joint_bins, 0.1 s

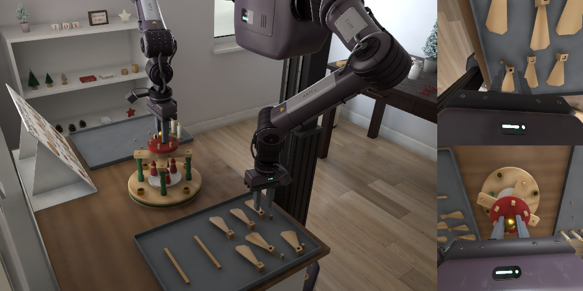R joints 91 13 -113 90 -67 0 -13, 453 -22 192, 1 0 -100, -1 -100 0, 24. L joints 69 63 -123 113 -43 -26 29, 287 275 56, 0 -1 -100, 98 -21 0, 28. Torso joints 911. Base. Camera 884 911 747, -49 -71 -50, -83 56 2

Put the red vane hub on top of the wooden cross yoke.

128 128 128 127 128 128 128 79 128 128 128 128 128 128 128 65 128 128 128 128
